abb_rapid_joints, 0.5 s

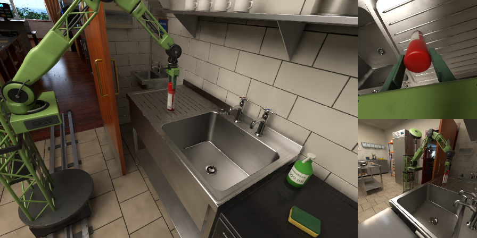R joints 16 40 94 0 46 -10, 871 -235 190, 0 0 -100, 11 99 0, 56. Torso joints 733. Base. Camera 229 -1173 622, 52 67 -52, 81 -58 7
MoveAbsJ [16.1,40.2,93.7,-0.2,46.0,-9.6], vmax, fine, tool0;
g_MoveTo 55.6;
Set_torso [733.1];
Set_base [0.0,0.0,0.0];

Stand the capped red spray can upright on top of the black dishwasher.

MoveAbsJ [16.2,40.4,93.6,0.0,46.1,-9.8], vmax, fine, tool0;
g_MoveTo 67.7;
Set_base [0.0,0.1,0.0];
